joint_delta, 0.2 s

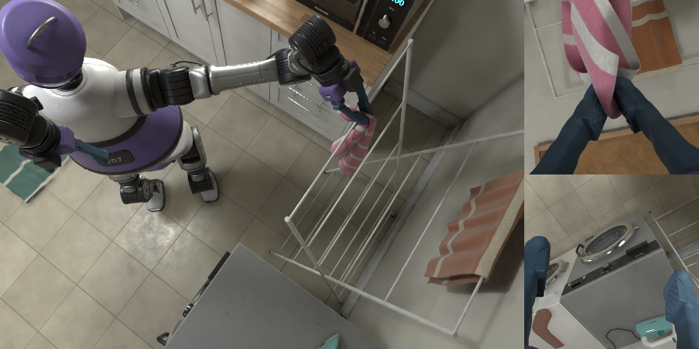R joints 154 -1 -101 70 -26 102 -108, 303 57 1396, 0 0 -100, 0 100 0, 100. L joints 138 90 -73 96 -123 115 -156, 307 687 1397, 54 53 -66, -70 71 0, 2. Torso joints 287. Camera 609 413 2104, -28 4 -96, 17 99 -1

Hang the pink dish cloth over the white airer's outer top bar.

L497512500518507501509503
